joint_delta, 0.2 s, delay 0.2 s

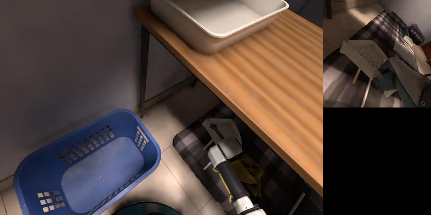R joints 16 28 85 -7 -64 82, 430 -497 271, -3 5 -100, 32 -95 -6, 0, tips 16 42 124, 19 55 126, 3 50 124, -12 46 121, -28 50 110. Torso joints 13. Base. Head -16 31. Camera 315 -29 1020, 46 -24 -85, -25 -96 14

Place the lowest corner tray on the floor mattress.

R448451574443470520500t504531484i501478490m502493496r501497499l500500500 B500500500
